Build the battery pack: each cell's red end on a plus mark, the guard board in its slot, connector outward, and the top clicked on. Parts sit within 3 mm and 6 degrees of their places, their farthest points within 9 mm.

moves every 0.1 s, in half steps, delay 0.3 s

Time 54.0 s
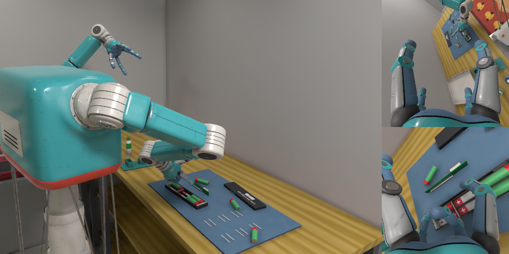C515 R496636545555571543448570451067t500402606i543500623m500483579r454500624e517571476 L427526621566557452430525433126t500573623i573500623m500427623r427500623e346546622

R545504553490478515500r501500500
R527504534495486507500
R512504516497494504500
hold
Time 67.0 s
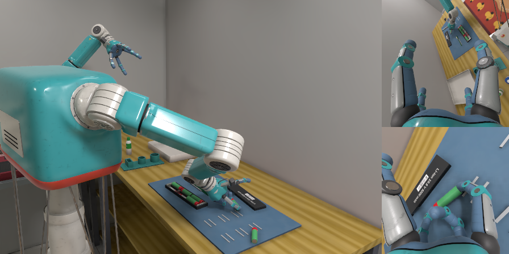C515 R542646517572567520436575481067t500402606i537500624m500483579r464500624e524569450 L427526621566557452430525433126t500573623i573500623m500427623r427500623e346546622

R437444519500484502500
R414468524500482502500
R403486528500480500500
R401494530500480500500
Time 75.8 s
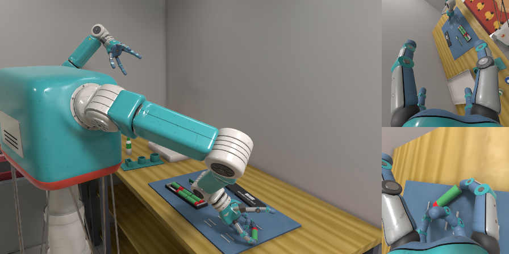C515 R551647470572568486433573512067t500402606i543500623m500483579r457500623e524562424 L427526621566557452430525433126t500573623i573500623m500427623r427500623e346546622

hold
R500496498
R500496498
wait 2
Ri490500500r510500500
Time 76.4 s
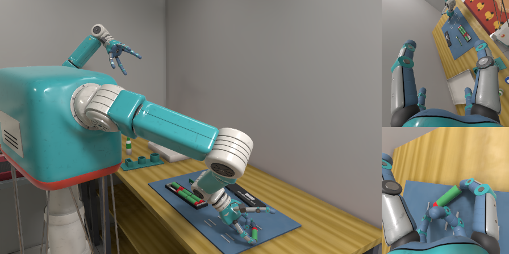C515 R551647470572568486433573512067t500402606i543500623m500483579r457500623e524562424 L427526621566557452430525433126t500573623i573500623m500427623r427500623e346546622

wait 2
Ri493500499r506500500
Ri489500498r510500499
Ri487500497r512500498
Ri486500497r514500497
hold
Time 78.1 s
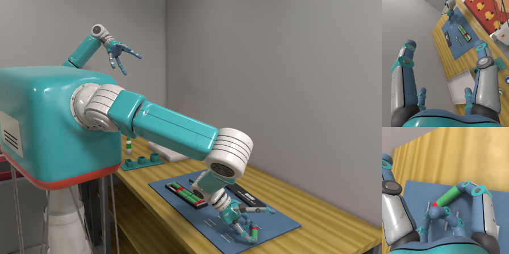C515 R551647470572568486433573512067t500402606i537500624m500483579r464500624e524562424 L427526621566557452430525433126t500573623i573500623m500427623r427500623e346546622

R492434511501516504500
R480424525503532508500
R461436547505544511500
R444456563506550513500
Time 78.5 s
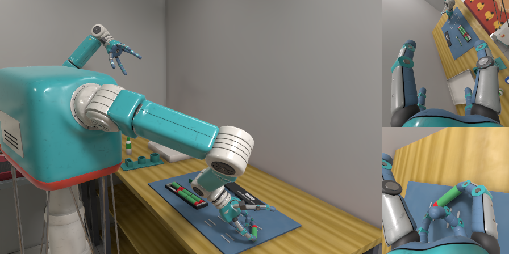C515 R551643470571568485433573513067t500402606i537500624m500483579r464500624e525560423 L427526621566557452430525433126t500573623i573500623m500427623r427500623e346546622

R439478570508552513500
R439490570508554513500e499528591
R439496570510556514500e500506595
R444496569512558512500e499490591
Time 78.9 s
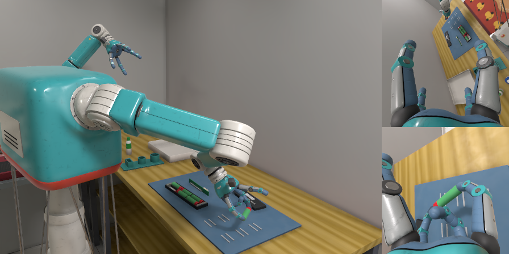C515 R543631479559574468435567535067t500402606i537500624m500483579r464500624e527559432 L427526621566557452430525433126t500573623i573500623m500427623r427500623e346546622

R444498565513558510500e496482582
R444496563513558508500e493478574
R444496563515558506500e491486561
R444496563517558507500e487506545
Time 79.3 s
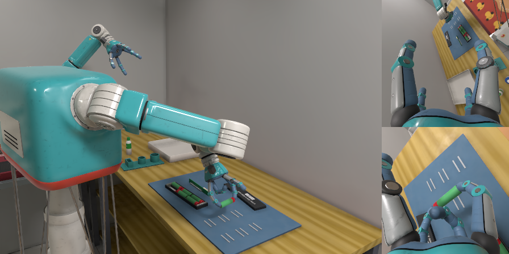C515 R530630493535581454450558564067t500402606i537500624m500483579r464500624e527561452 L427526621566557452430525433126t500573623i573500623m500427623r427500623e346546622

R445498561518560505500e487514533
R447498559518560503500e486520528
R445496561516558500500
R443496560516558498500
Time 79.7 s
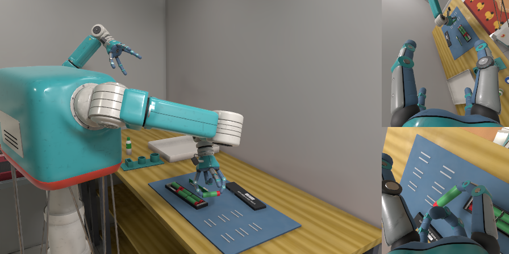C515 R518630507511588453480548585067t500402606i537500624m500483579r464500624e525559465 L427526621566557452430525433126t500573623i573500623m500427623r427500623e346546622

R442496562517558496500
R442496564515556494500
R438498566515556494500
R436500568513554492500
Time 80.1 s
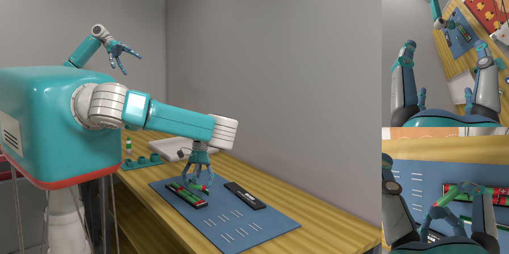C515 R506630521492593464520537591067t500402606i537500624m500483579r464500624e522563471 L427526621566557452430525433126t500573623i573500623m500427623r427500623e346546622

R436508568511552492500
R438518566511548492500
R455532548509538493500
R474538527505526495500
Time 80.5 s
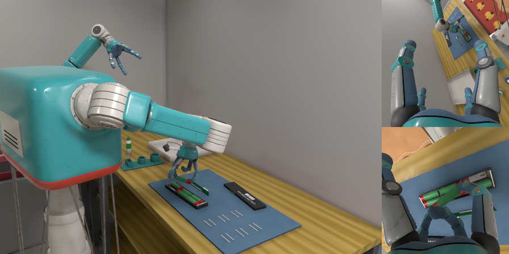C515 R493630536485596478557526578067t500402606i537500624m500483579r464500624e517568478 L427526621566557452430525433126t500573623i573500623m500427623r427500623e346546622

R491536509503514496500
R498530500
R500522498
R498512498
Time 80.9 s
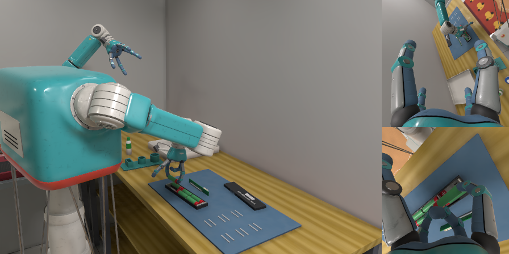C515 R483637547485598488578519560067t500402606i537500624m500483579r464500624e510573485 L427526621566557452430525433126t500573623i573500623m500427623r427500623e346546622

R498506498
hold
hold
Ri506500500r494500500
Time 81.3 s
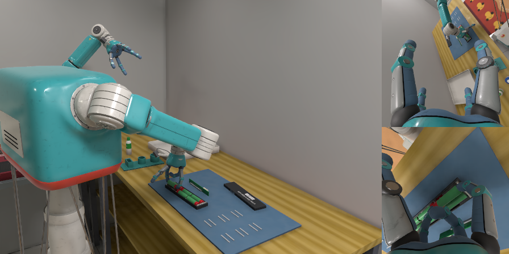C515 R483642547486598489579518558067t500402606i537500624m500483579r464500624e509576484 L427526621566557452430525433126t500573623i573500623m500427623r427500623e346546622

Ri511500500r489500500
Ri512500500r488500500
R500498498i506500500r486500500
Ri498500500r489500500
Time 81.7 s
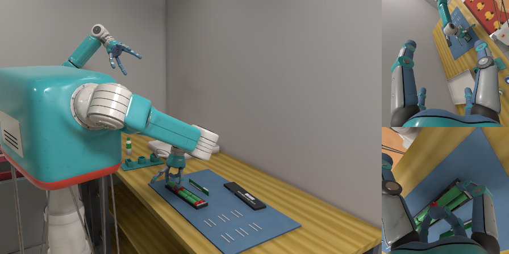C515 R483643547486598489579518558067t500402606i539500624m500483579r463500624e509576484 L427526621566557452430525433126t500573623i573500623m500427623r427500623e346546622

Ri495500500r496500500
Ri495500500r505500501
Rr511500501
hold
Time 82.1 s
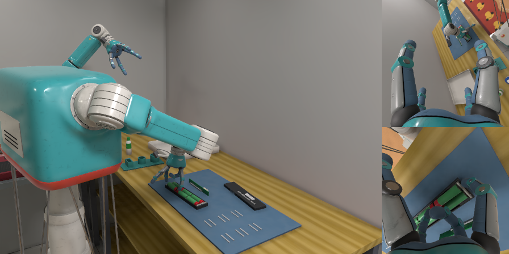C515 R483643547486598489579518558067t500402606i546500624m500483579r450500624e509576485 L427526621566557452430525433126t500573623i573500623m500427623r427500623e346546622

R498498500
hold
hold
R498486500
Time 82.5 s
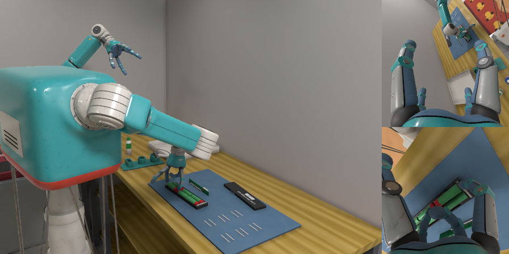C515 R483642547486598489579518558067t500402606i542500624m500483579r456500625e509576485 L427526621566557452430525433126t500573623i573500623m500427623r427500623e346546622

R501474496
R515476480498500498500r502500500
R526486463495500495500i501500500
R528498462495500495500
R523504469494500497500i501500499
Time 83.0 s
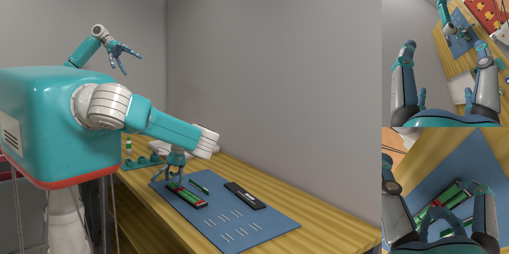C515 R484640547486598489579518558067t500402606i542500624m500483579r460500625e510575484 L427526621566557452430525433126t500573623i573500623m500427623r427500623e346546622

R513512482
R505518493
R500518498
R498514498
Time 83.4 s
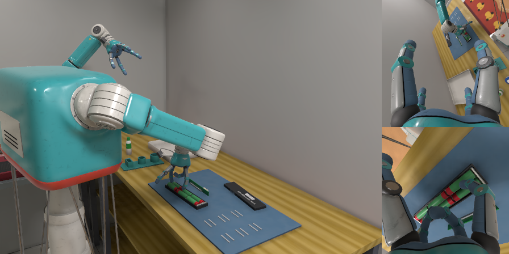C515 R489639540489598485580518558067t500402606i543500624m500483579r461500625e513574479 L427526621566557452430525433126t500573623i573500623m500427623r427500623e346546622

R498510498i502500501
Ri502500502
Ri501500502
Ri500500502
